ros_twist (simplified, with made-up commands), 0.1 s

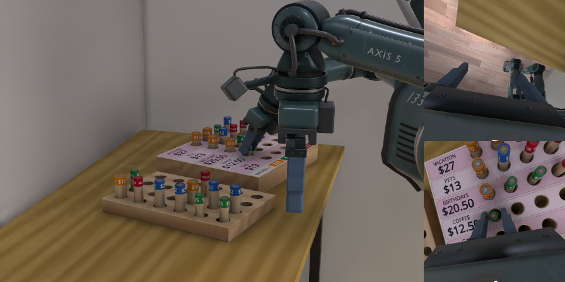R 449 -385 66, 42 -24 -88, -51 -86 0, 29. L 328 432 264, 0 0 -100, 0 -100 0, 110. Base. Camera 328 1312 583, 12 -95 -28, -99 -13 0

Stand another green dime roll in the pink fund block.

right_twist: {linear: {x: 0.000, y: 0.000, z: 0.045}, angular: {x: 0.00, y: 0.00, z: 0.00}}
right_gripper: {position: 0.029}
left_twist: {linear: {x: 0.000, y: 0.000, z: 0.000}, angular: {x: 0.00, y: 0.00, z: 0.00}}
left_gripper: {position: 0.110}
cmd_vel: {linear: {x: 0.000, y: 0.000}, angular: {z: 0.00}}
